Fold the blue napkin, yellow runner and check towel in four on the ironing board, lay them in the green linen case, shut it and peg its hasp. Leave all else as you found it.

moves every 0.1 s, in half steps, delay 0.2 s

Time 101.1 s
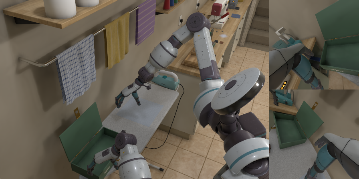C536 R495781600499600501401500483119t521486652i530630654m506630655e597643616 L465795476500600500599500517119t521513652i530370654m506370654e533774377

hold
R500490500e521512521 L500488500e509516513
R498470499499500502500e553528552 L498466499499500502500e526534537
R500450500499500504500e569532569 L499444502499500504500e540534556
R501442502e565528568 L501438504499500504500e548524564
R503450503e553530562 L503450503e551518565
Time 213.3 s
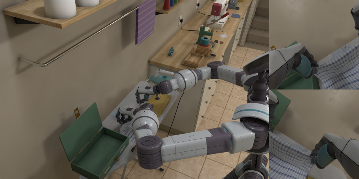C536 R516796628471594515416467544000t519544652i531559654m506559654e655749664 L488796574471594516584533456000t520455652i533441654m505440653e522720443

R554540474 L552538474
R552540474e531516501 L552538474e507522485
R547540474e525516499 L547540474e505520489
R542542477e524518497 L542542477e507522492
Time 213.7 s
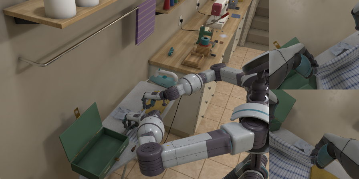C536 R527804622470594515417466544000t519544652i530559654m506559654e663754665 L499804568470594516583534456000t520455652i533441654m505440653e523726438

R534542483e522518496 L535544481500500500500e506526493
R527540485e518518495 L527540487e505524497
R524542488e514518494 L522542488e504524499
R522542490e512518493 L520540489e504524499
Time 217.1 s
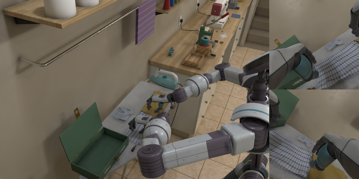C536 R539805620474596514415470544031t521533654i530583655m506583654e672754666 L510805566474596513585529455030t521467653i530417654m506417654e524728437

R471456539495500490500 L473456542496500493500
R478466531 L480466532497500495500
R489482516499500498500 L491484516
R496494505 L496492507501500498500
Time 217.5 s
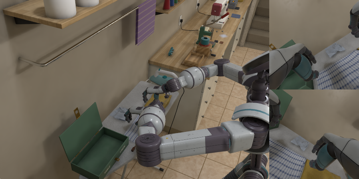C536 R532796629481598510414478545030t521533654i530583655m506583654e668746668 L505796576480598510586522455030t521467653i530417654m506417654e521720445

hold
L501500498500500500500
R503500505t500499500i500501500m500501500 L500502500
R511502526499500498500t500495500i500505500m500505500 L502508515501500504500
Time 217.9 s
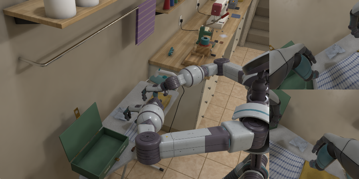C536 R532794630481598510413479545030t521533654i530583655m506583654e667745669 L504794577482598510587521455030t521467653i530417654m506417654e521719447

R520502552497500495500t500492500i500508500m500508500e534478512 L504512535504500507500
R531504578495502494500t500491500i500508500m500508500e551470517 L506518550507500512500
R537504593495500494500e559468518 L507520561508500515500
R542508598496500493500e562472515 L508524563508500515500e499528565
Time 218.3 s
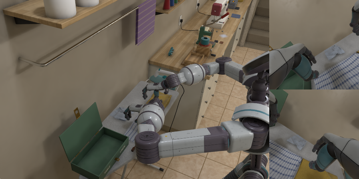C536 R534795637483598509413481546042t521527654i530590655m506590654e671743670 L504796581479597511586524455030t521467653i530417654m506417654e520721451

R541504600496500493500e559472513 L508522563508500515500e501528565
R540500597496500493500e555470510 L506520562507500517500e504530564
R540506597496500493500e550474509 L508528559507500517500e508536563
R539504599496500493500e544476505 L508524563508500515500e510534564
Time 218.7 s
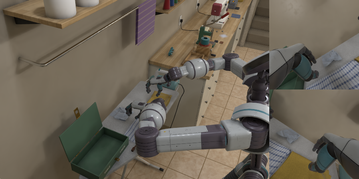C536 R542795655488599507412486546050t521523654i530593655m506593654e683737673 L505799593470594516583534456030t521467653i530417654m506417654e520726463

R539504599496500493500e541478504 L508522563508500515500e513534562
R538506595496500493500e534482504 L507526561508500515500e513536560
R536506588497502495500e529484502 L504528557508500515500e514536557
R529502571499502496500 L498530549508500515500e516534551
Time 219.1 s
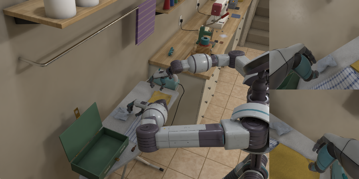C536 R552797678494600503412493546050t521523654i530593655m506593654e692732674 L506805608459589521578546459030t521467653i530417654m506417654e522733476

R521502554499500496500 L492536539506500514500e517534541
R512502531 L488544526507500512500e516536530
R506500514 L482546518507500511500e515534521
L477544514505502510500
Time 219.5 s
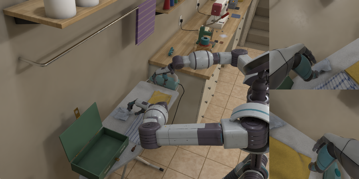C536 R558798691497600502412497547050t521523654i530593655m506593654e697729675 L505812618450583525574556461030t521467653i530417654m506417654e526740487

L475540513504502507500
R500500500 L476530512503500505500
L478520512
L480510511
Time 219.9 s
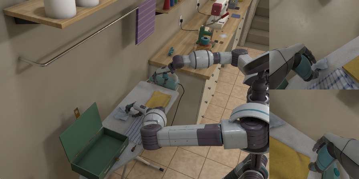C536 R559797692497600502412497547050t521523654i530593655m506593654e697729675 L500820621446579528570561463030t521467653i530417654m506417654e529747491

L486508506e502498509
L491508502
L496506501
Lt500503500
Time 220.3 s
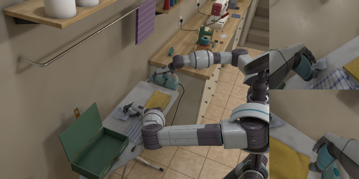C536 R559797692497600502412497547050t521523654i530593655m506593654e697729675 L497822623445579528570562463028t521465653i530417654m506417654e530749493

Lt500504501
Lt500505501
Lt500506501
Lt500501501i500502500m500503500
L498506499t500498501i500504500m500505500
Lm500505500
L498506501t500498500i500504500m500505500
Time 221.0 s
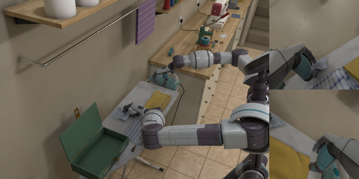C536 R559797692497600502412497547050t521523654i530593655m506593654e697729675 L497822623445579528570562463027t522465652i530417654m506417654e530748493

L498506501t500498500i500504500m500505500
Lt500498500i500504500m500505500
L498504499i500504500m500505500
L498504499t499499501i500504500m500505500
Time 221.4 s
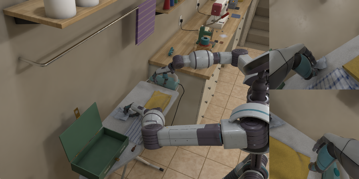C536 R559797692497600502412497547050t521523654i530593655m506593654e697729675 L497823623445579528570562463017t522460653i530422654m506423654e530749493

Lt499499501i500504500m500505500
L498504499t499498501i500505500m500505500
L498506499t500497500i500505500m500505500
Lt500497500i500505500m500505500
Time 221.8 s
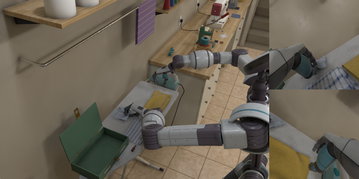C536 R559797692497600502412497547050t521523654i530593655m506593654e697729675 L497823623445579528570562463006t522455653i530427654m506431655e530749493

L499504502t500497500i500505500m500505500
Lt499498501i500505500m500504500
Lt500497501i500506500
Lt500499500
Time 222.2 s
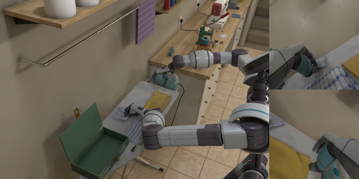C536 R559797692497600502412497547050t521523654i530593655m506593654e697729675 L496824623445579528570562463000t522451653i530433655m506437655e530750494

Lt501489496i499511496m501505497
Lt502480493i499517494m501508496
Lt503473489i499521491m501510495
hold
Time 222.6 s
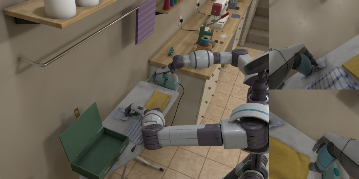C536 R559797692497600502412497547050t521523654i530593655m506593654e697729675 L496824623445579528570562463000t521451654i530434656m506438655e530750494

hold
Li493516493
hold
L498500499
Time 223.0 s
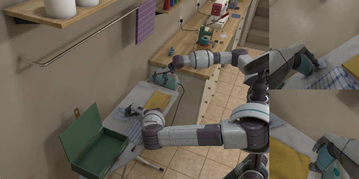C536 R559797692497600502412497547050t521523654i530593655m506593654e697729675 L496824623445579528570562463000t522450653i537439655m506439655e530750494

L498490501
L495480503i497518492
L493470504e492480500
L491464503e490474499
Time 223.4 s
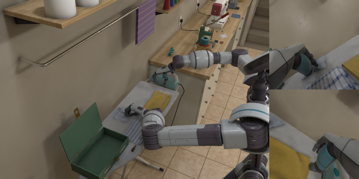C536 R559798692497600502412497547050t521523654i530593655m506593654e697729675 L496824623445579528570562463000t520449653i532436655m505438655e530749494

L488458505499500498500e489470497
L487452502497500495500e488468492
L485444500495500490500e485458487
L487436496492500485500e484448485
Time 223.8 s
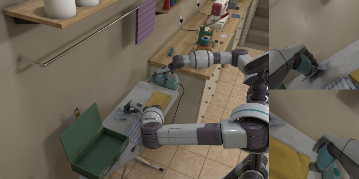C536 R558797692497600502412497547050t521523654i530593655m506593654e697729675 L494816624446579528570561463000t520449653i533437655m505438655e528745493

L485426495491500483500e482440484
L483428493491500481500e482438482
L485430493491500481500e486440485
L485428495491500481500e489440488
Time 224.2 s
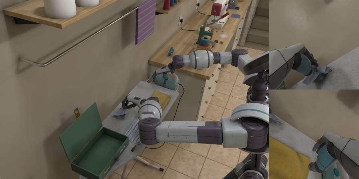C536 R558797692497600502412496547050t521523654i530593655m506593654e697729675 L491803624453585524575553461000t520449653i533437655m505438655e525734490

L487438496493500483500e492450491
L489456497493500488500e493464494
L494478498
L498488501499500498500
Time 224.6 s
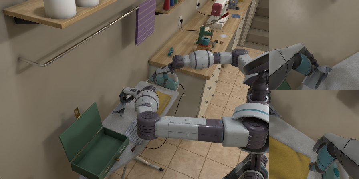C536 R558797693497600502412496547050t521523654i530593655m506593654e697729675 L489791622463591520581542458000t520449653i533437655m505438655e522723487

hold
L500500500
hold
hold
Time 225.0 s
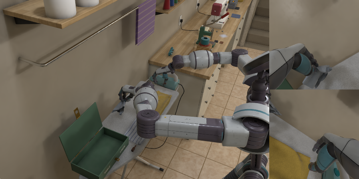C536 R558798692497600502412497547050t521523654i530593655m506593654e697729675 L488787622467593518582537457000t520449653i533437655m505438655e522720487

hold
hold
hold
hold
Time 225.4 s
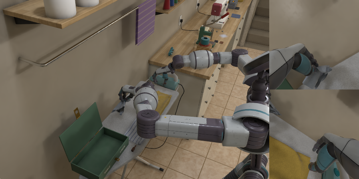C536 R559797692497600502412497547050t521523654i530593655m506593654e697729675 L488787622467593518582537457000t520449653i533437655m505438655e522720487

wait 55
L497494476498514499500
L493488452496530499500
L487480425496544499500e485464383
L487478412497552497500e491452370
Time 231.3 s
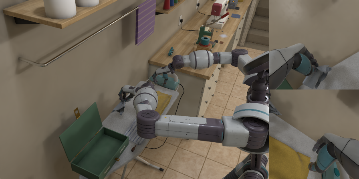C536 R559798693497600502412497547050t521523654i530593655m506593654e697729675 L489787621468593518581537454000t520449653i533437655m505438655e521720485

L486474408497556497500e498444368
L489476411495556494500e503436384
L491480420495552494500e508422411
L490482428497546495500e512406439
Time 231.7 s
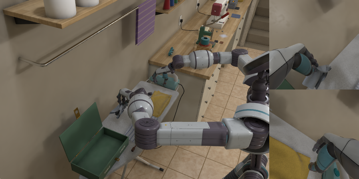C536 R558797692497600502412496547050t521523654i530593655m506593654e697729675 L486782605475594525560535428000t520449653i533437655m505438655e519711460

L491482441497538495500e514400467
L492488456499526498500e514408494
L495494474499518498500e513412519
L497498482499514498500e516396544
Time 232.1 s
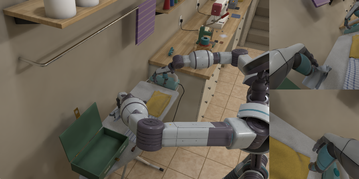C536 R558797692497600502412496547050t521523654i530593655m506593654e698729675 L485779590485595529534532412000t520449653i533437655m505438655e521695446

L491498481499512498500
L490494478498510499500
L490490476498510499500e520428539
L495496475498512499500e509466517
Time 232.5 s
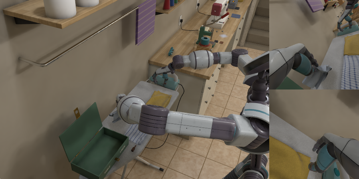C536 R559798692497600502412497547050t521523654i530593655m506593654e697729675 L484778585489595530525532408000t520449653i533437655m505438655e524677452

L495498474496514499500e504490495
L487500454496526499500e501504477
L476498428496540499500e500512465
L468504405495548496500e496528457
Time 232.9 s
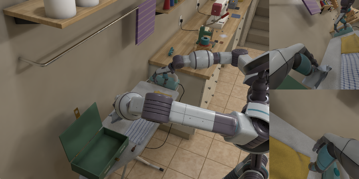C536 R559798692497600502412497547050t521523654i530593655m506593654e697729675 L483777580492595530517531406000t520449653i533437655m505438655e526669455

L463508399495548496500e489554453
L464514404495546496500e488568457
L466518412497542495500e487576467
L473530431504534495500e487586473
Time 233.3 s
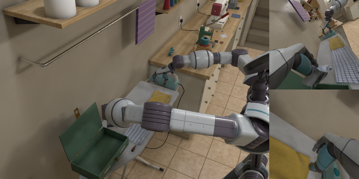C536 R559798692497600502412497547050t521523654i530593655m506593654e697729675 L477777563501596528487528405000t520449653i533437655m505438655e526675445

L478546448507524496500e486596477
L485558466510514495500e490602476
L490562478514506494500e494602479
L489566480514502494500e498592485
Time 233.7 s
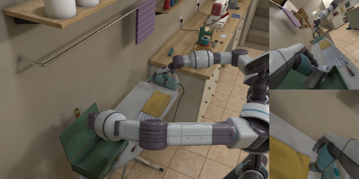C536 R559798692497600502412497547050t521523654i530593655m506593654e697729675 L472783548510595528465530411000t520449653i533437655m505437655e523692439

L488560478512500495500e500570494
L486554471507500496500
L483548466505500497500
L480544461
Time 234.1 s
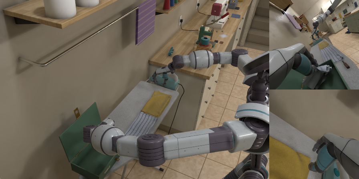C536 R558797692497600502412496547050t521523654i530593655m506593654e697729675 L469796543515592536464539415000t520449653i533437655m505437655e523710436

L479542460502498501500
L477540458502498501500
L479540458
L479538458
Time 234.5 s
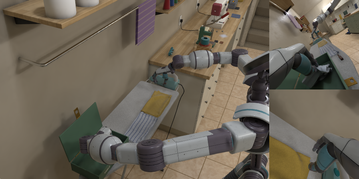C536 R559797692497600502412497547050t521523654i530593655m506593654e697729675 L466805536516591538465542416000t520449653i533437655m505437655e523718435

L479536460
L479534460
L480534463
L481530465
